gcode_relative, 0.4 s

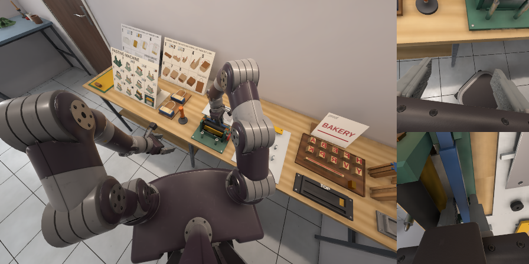R 440 -209 71, -17 -23 -96, 79 -62 0, 22. L 326 110 131, 36 -50 -79, -80 -60 1, 94. Base. Camera 9 -10 748, 50 -7 -86, -15 -99 0

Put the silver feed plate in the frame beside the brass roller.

T1 G91 G1 X20.1 Y-13.8 Z25.4 A4.2 B-2.9 C-0.6 S22.3
T2 G91 G1 X-0.3 Y0.3 Z0.1
